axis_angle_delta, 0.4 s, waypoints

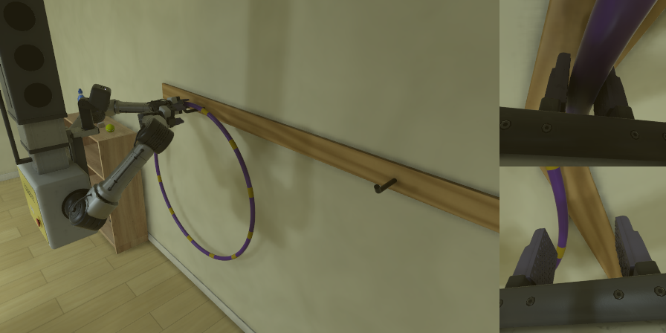R 579 -18 1510, 100 0 0, 0 -25 97, 62. L 780 241 1471, 100 1 0, 1 -23 -97, 27. Base. Camera -251 -1353 1989, 63 64 -43, 73 -68 4

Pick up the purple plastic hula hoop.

left position: -1.5 0.0 3.0; rotation: 0.93 0.36 -0.11 0.7; gripper: 0.0
base: 0.0 0.0 0.0
